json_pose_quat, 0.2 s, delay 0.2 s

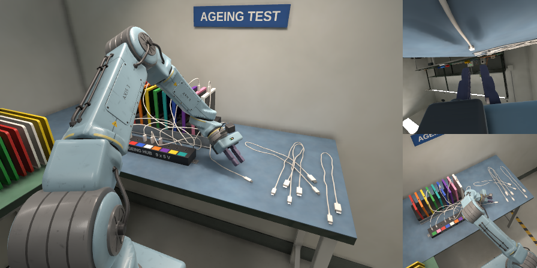R 541 -116 855, -34 -75 -57, 91 -41 0, 18. Camera -77 -248 1271, 82 34 -45, 38 -92 0
{"arm": {"position": [0.541, -0.116, 0.855], "rotation": [0.251, 0.743, 0.483, -0.389], "gripper": 0.018}}

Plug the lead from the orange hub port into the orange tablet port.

{"arm": {"position": [0.539, -0.120, 0.851], "rotation": [0.254, 0.743, 0.481, -0.389]}}
